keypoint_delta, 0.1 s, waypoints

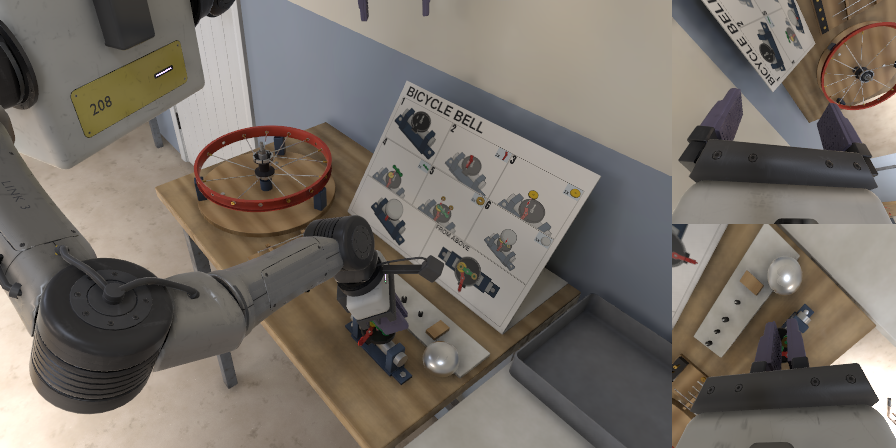R 81 620 502, 47 88 -2, -4 0 -100, 11. L 99 300 922, 10 99 -14, -99 12 12, 94. Base. Camera 1539, -1 65 76, 100 1 0

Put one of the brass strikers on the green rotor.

R500503500500499496500499505 L500500500 B500500500
